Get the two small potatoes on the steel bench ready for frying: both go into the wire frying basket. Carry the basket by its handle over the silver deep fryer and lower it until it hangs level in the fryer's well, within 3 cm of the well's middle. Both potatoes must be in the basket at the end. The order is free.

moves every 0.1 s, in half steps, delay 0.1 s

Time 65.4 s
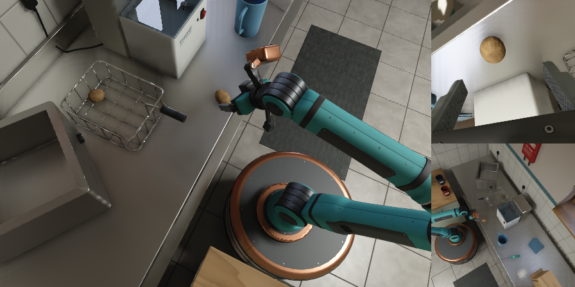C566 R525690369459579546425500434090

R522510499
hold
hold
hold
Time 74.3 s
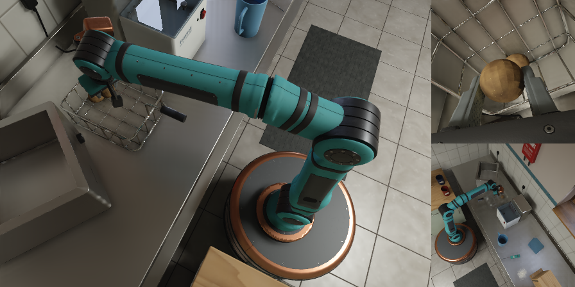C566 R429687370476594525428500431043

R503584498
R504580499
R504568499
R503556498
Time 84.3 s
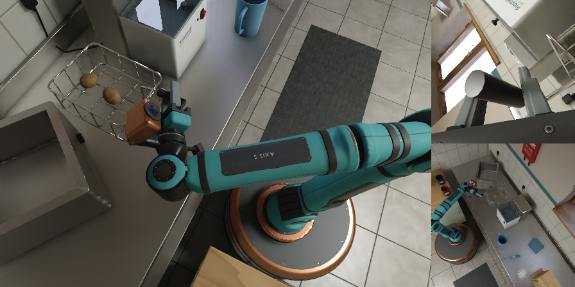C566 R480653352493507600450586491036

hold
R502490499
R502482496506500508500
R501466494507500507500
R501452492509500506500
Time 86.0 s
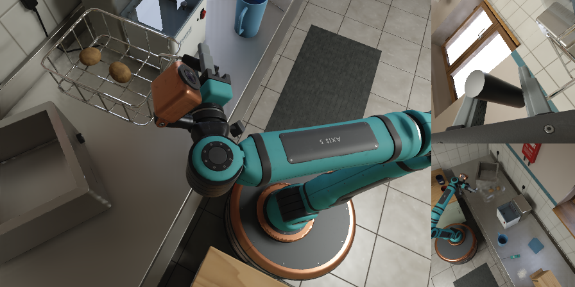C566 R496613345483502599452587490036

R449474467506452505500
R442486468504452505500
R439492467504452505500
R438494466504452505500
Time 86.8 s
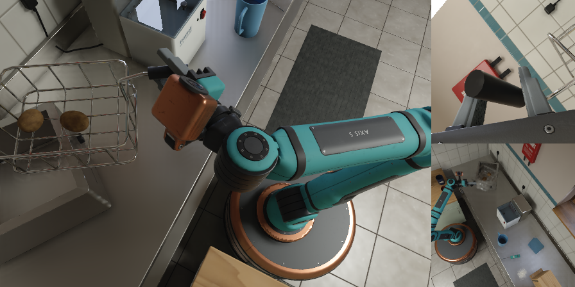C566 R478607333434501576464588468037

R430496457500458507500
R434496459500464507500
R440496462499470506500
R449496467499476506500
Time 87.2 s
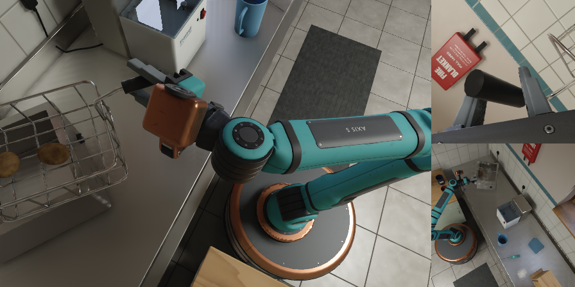C566 R466607326418500557473588461037

R461496476499484506500
R474496484497490507500
hold
hold
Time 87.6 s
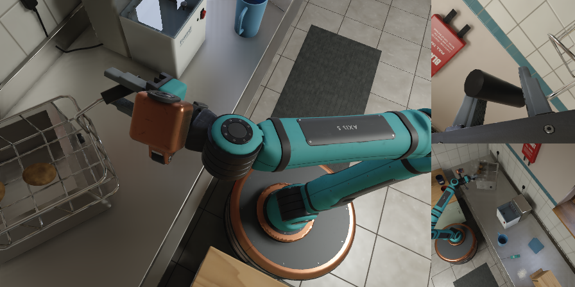C566 R459607321412500547478589459037

R502494499495500506500
hold
R501496502493500507500
R501494502493500507500
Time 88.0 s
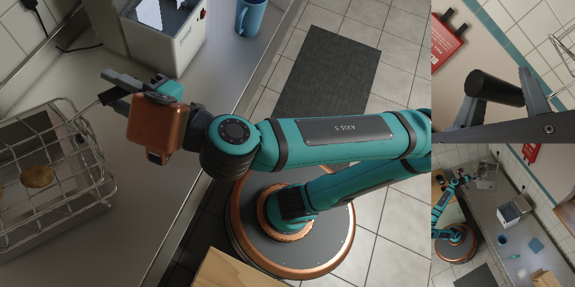C566 R458607321411500547479588459037

hold
R503494500
hold
R501496502495500506500
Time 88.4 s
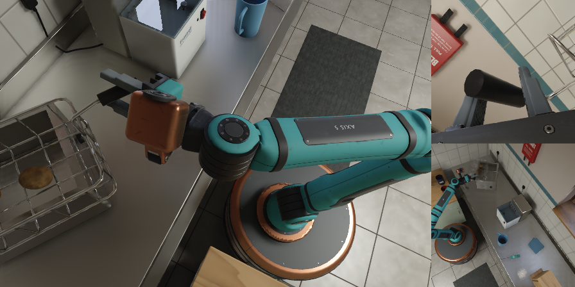C566 R458607321411501546478588457037

R497496502
R487498507
R474500511
R457504516
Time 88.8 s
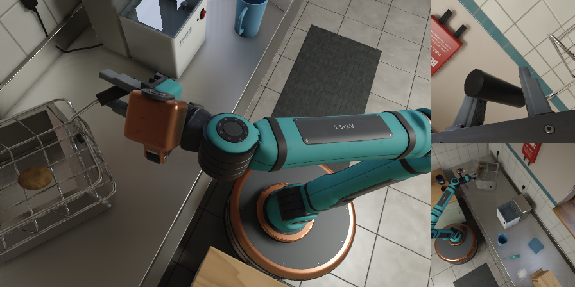C566 R457607321411501546479588457037

R442508519
R429512521
R420514523496500508500
R418516527
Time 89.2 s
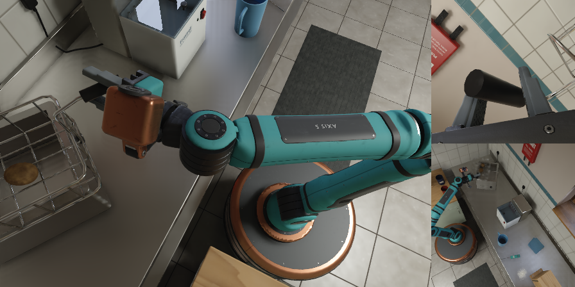C566 R448609323411501546478587457037

R420514526
R429510524
R441508518
R456506514
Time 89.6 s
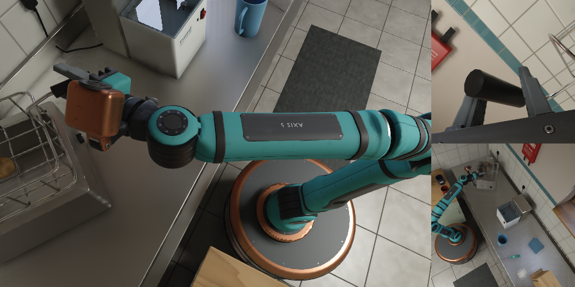C566 R434613327412500547478587456037

R473500510
R485498506
hold
R500494500
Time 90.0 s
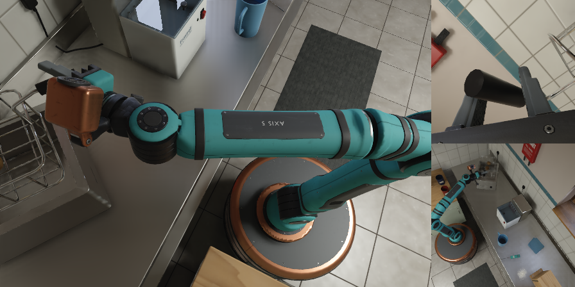C566 R428614329411501546478587457037

hold
hold
hold
R503502500
R503510500
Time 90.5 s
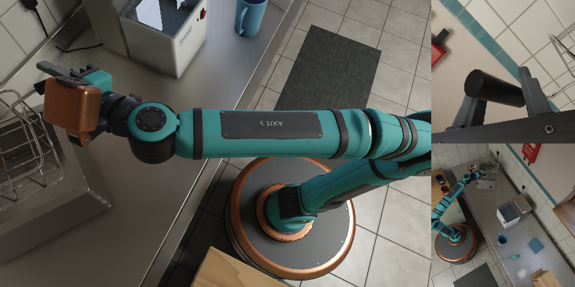C566 R427614329411501547478587457037

R503526500
R503538500
R502554499
R502566499
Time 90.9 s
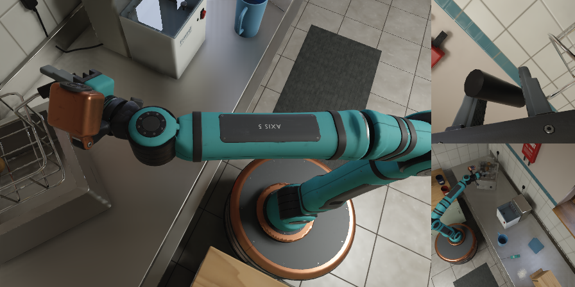C566 R427618329412500547477587457037

R502574499
R503578500
R503580500
R503580500
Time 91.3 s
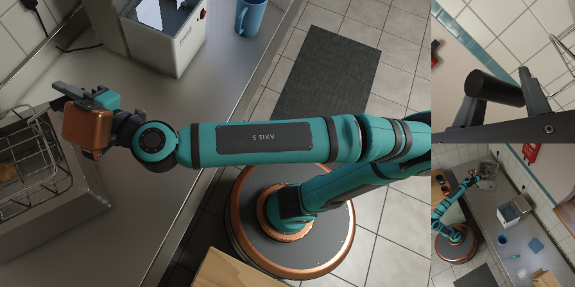C566 R427631329412500547477587457037

R502578499
R502576499
R503566498
R504556499
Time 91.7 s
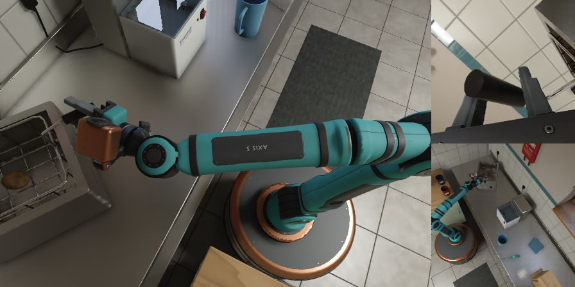C566 R427645329411500547477587457037

R504542499
R503534500
R503526500
R502520499
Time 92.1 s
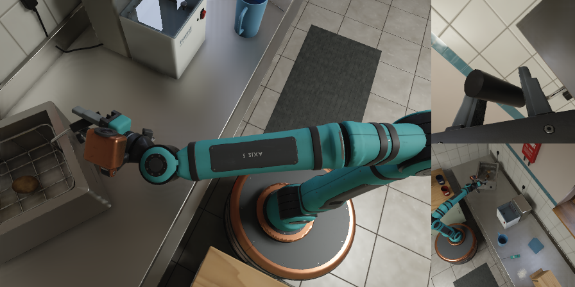C566 R427654329411500546477587457037

R502510499
hold
hold
hold
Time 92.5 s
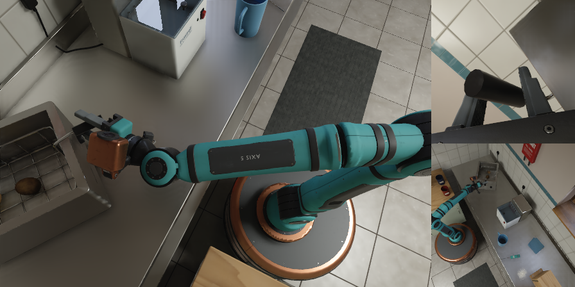C566 R427657329411500546477587456037

R502498499500502500520
hold
hold
R503498500
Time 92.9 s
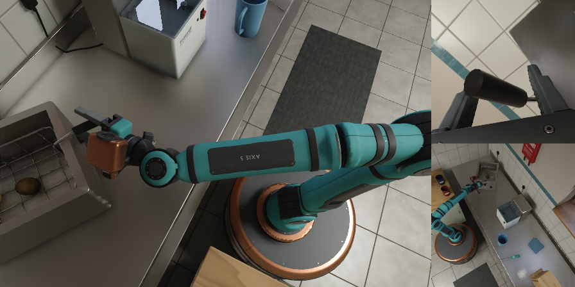C566 R427657329412501547477587457057

R506498498
R514498495
R526496489
R544496478
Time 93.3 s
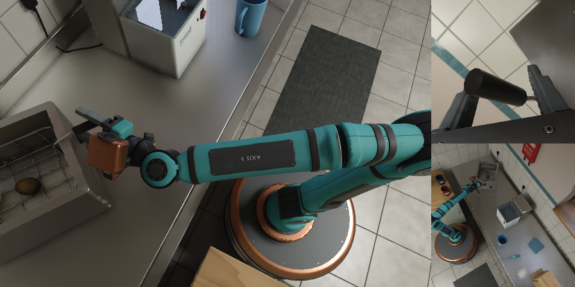C566 R428657329412500547477587457057

R561494468
R575490461
R585482454
R593472451
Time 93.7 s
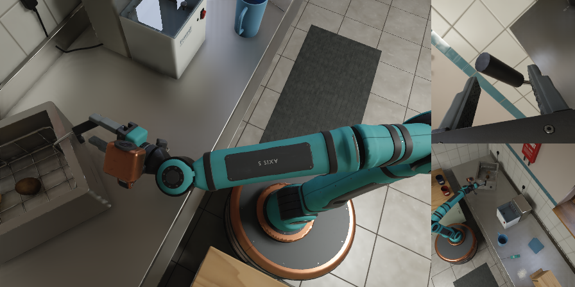C566 R438656324412500547477587457057

R589466453
R578466458
R561472468
R541478478
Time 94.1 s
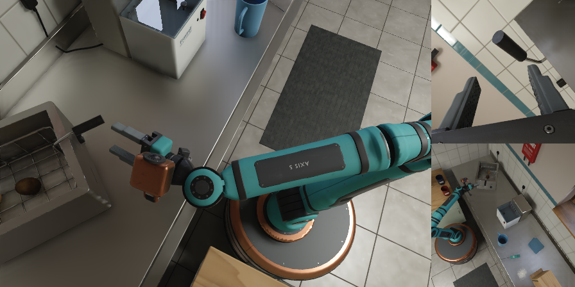C566 R452651316412500547477587457057

R525486487
R513492493
hold
hold
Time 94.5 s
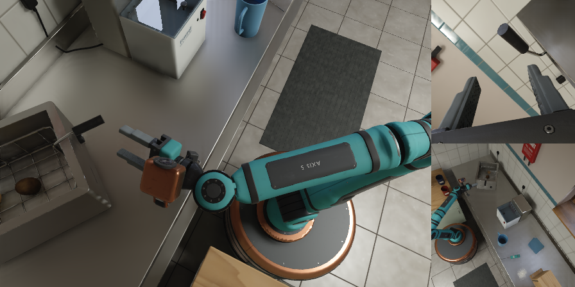C566 R456649314412500547477587457057

hold
hold
hold
hold
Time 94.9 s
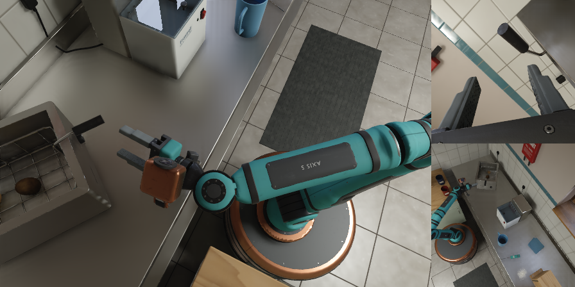C566 R456649314412500547477587457057

hold
hold
hold
hold
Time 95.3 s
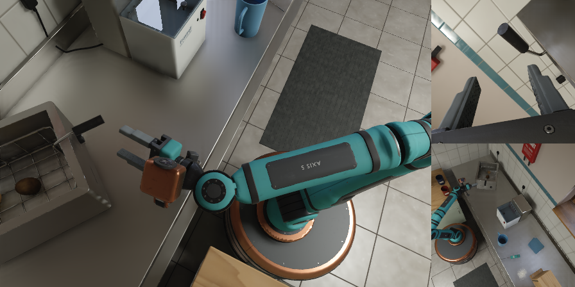C566 R456649314412500547477587457057

done
